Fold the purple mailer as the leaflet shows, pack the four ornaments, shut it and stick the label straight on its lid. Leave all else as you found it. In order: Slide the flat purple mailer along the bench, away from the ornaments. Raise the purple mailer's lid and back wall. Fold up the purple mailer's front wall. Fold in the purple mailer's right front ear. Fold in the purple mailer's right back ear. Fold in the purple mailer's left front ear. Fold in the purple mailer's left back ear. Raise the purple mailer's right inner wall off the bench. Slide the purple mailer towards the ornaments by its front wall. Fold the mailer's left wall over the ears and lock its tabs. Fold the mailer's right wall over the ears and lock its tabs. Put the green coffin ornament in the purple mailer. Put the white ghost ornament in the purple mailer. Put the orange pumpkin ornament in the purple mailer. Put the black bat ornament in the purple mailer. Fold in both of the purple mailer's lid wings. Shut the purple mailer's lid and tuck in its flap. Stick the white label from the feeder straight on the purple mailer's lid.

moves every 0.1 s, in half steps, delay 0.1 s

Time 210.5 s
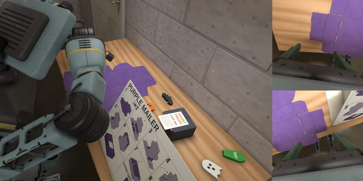C543 R458625386500600500532500405110e471583311 L409637486500600500532500405110e332593487

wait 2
R500502500 L500502500
Re502494499 Le499494503
hold
Re501488497 Le499488503
Re501486497 Le499486503
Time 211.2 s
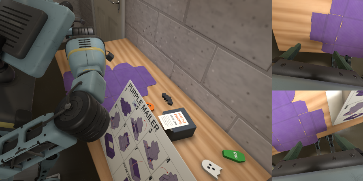C543 R457625386500600500532500405110e472582311 L409637486500600500532500405110e332592488

Re501480497 Le499482505
R500504500e502482499 Le499484505
Re501480497 L501502502e499482505
Re501480497 Le500482504
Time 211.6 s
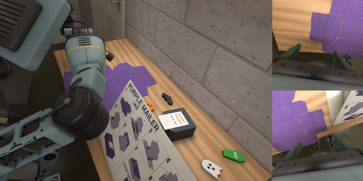C543 R457625386500600500532500405110e472578311 L409637486500600500532500405110e332588489

Re502480499 Le500480504
Re502480499 Le500480504
Re500478500 Le500480504
Re500478500 Le500482504
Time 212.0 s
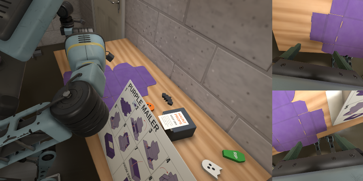C543 R457625386500600500532500405110e472574311 L409637486500600500532500405110e332584490

Re500478500 Le500482504
Re500478500 Le500482504
Re500478500 Le500484504
R501500502e498476501 Le500486504
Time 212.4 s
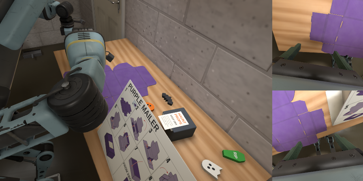C543 R457626386500600500532500405110e472569310 L409637486500600500532500405110e332580491

Re498478501 Le500490504
R500498500e498482501 Le500496504
Re497484499 L500498500e502498503
Re497486499 Le501502502
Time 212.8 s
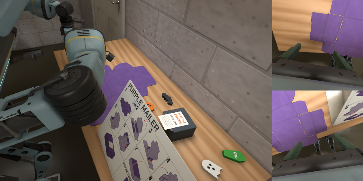C543 R457625386500600500532500405110e472564311 L409637486500600500532500405110e332578491

Re498490501 Le501502502
R500496500 L501498502
hold
hold
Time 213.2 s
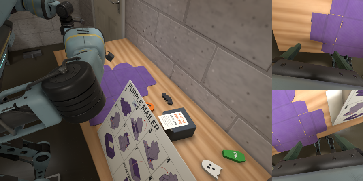C543 R457625386500600500532500405110e471562311 L409637486500600500532500405110e332578492

L500496500
R500498500
hold
hold
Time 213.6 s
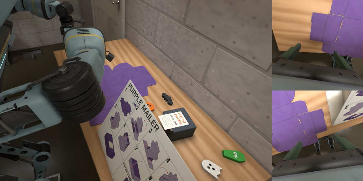C543 R457625386500600500532500405110e471562311 L409637486500600500532500405110e332578492

R502500499
R502500496 L503498498 B500501500
R504498495 L505500497 B499502501
R504498495 L505502497 B498502501
R504498495 L506500494 B498503501
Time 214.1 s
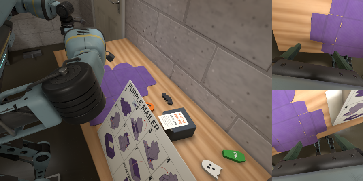C543 R458625386500600500532500405110e471562311 L409637486500600500532500405110e332582492

R506500491 L508498490e518574499 B498504501
R510500489500502500500 L511500491 B498505502
R510500489 L514502492 B497506502
R511500487 L514500489500502500500 B497506502
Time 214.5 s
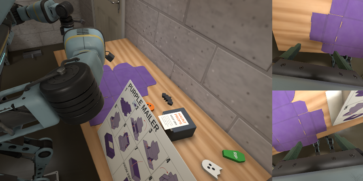C543 R458625386500600500532500405110e470562310 L409637486500600500533500405110e333596493

R512500486 L515500486 B497507502
R516500484500502500500 L517500485 B496507503
R516500484 L520500486500502500500 B495508503
R515498482 L520500483 B495509504
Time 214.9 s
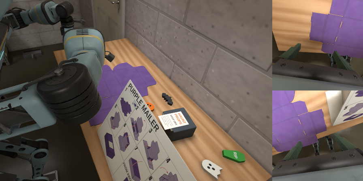C543 R458625386500600500532500405110e469562310 L409637486500600500532500405110e335602495

R516498479 L522500482 B495510504
R520500479500502500500 L524500481 B495510504
R521500476 L526500480500502500500 B495511503
R521500476500502500500 L527500480 B494511504
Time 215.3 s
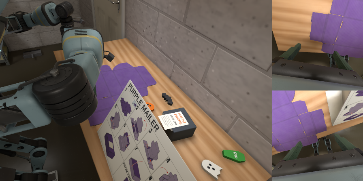C543 R458625386500600500533500405110e467563310 L409637486500600500533500405110e337608498

R521500476 L526500478500502500500 B494512504
R522498474500502500500e500494472 L528500477500502500500 B494512505
R524498473 L530500476500502500500e537504497 B494513505
R526500472500502500500 L532500475e535496501 B493513505
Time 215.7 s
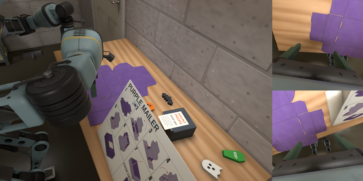C543 R458625386499600500532500405110e464563309 L409637486500600500532500405110e340613500

R525500470 L532500475500502500500e536498498 B493513504
R525500470499502498500 L533500473e539500497 B493514505
R527500469 L533498473500502500500e537500496 B492514505
R527502470500502500500 L533502473e538500495 B492514505
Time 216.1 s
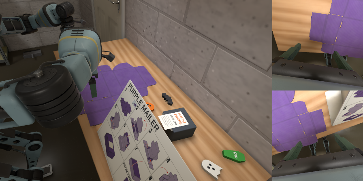C543 R458625385500600500533500405110e460563309 L409637486500600500532500405110e341612504

R526498468500504500500 L535500472500504500500e540498494 B492515505
R528500467 L535500472e541500492 B492515506
R529500469500502500500 L535500472e540500490 B492515506
R528500467500502500500 L535500473499502498500e540500490 B493515506
